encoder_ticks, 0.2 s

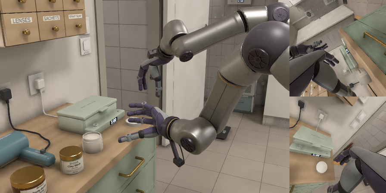R joints -10 47 72 -64 49 77, 717 -250 148, 2 -2 -100, 84 -54 3, 78, tips 16 4 136, 27 99 138, 5 98 138, -11 31 88. L joints -24 58 103 -1 -58 -99, 702 -19 102, 97 17 -15, -18 98 -7, 102, tips 33 8 137, 28 -110 138, 5 -110 138, -18 -124 131. Camera 339 714 465, 36 -88 -31, -93 -38 -1
1931,2587,2872,1322,2601,2925,78,16,4,136,27,99,138,5,98,138,-11,31,88,1780,2711,3215,2037,1391,916,102,33,8,137,28,-110,138,5,-110,138,-18,-124,131

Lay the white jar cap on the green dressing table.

done
